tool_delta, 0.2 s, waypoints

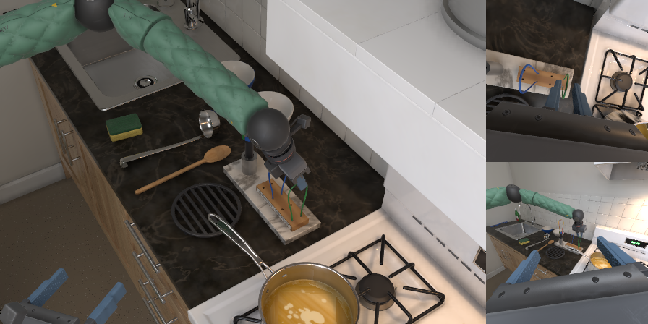R -244 792 521, 45 10 89, 87 -28 -41, 110. L 121 1029 959, 36 92 17, 53 -5 -85, 22. Camera 1192, 0 71 70, 100 1 0

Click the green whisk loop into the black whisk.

R500500500 L500499500500500500478
